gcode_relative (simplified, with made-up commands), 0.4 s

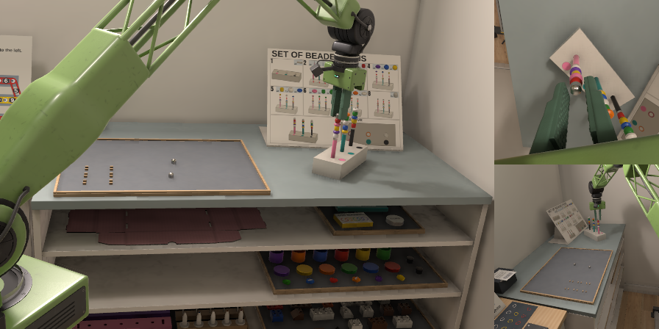R 952 -326 153, 0 0 -100, 55 83 0, 20. Base. Camera -543 -702 579, 86 36 -35, 41 -91 8

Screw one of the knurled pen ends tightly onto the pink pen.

G91 G1 X0.0 Y0.0 Z0.0 A0.0 B0.0 C0.3 S9.3
